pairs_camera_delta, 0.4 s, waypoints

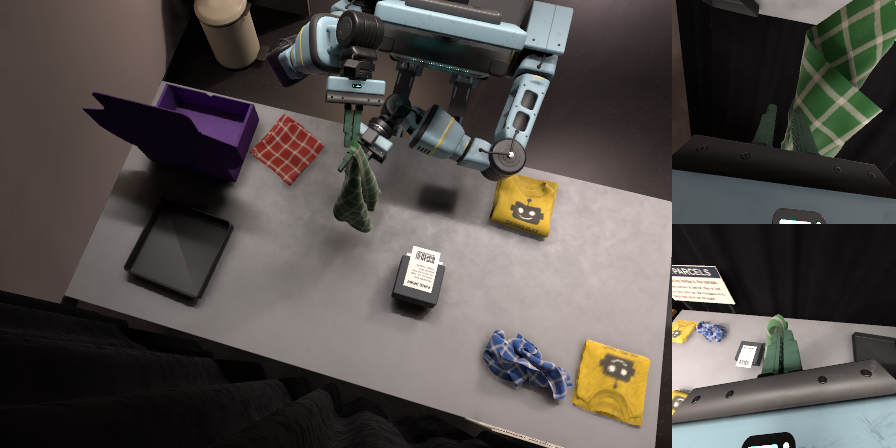R 29 -165 950, -8 97 22, -99 -6 -10, 3. L 28 -135 1200, -61 78 -16, 79 58 -19, 22. Base. Camera 2142, -4 -30 -95

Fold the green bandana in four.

R: position x=+0 y=+0 z=+0 grip=+3 | L: position x=-8 y=+3 z=-2 rotation rx=+0.1 ry=+0.0 rz=+0.0
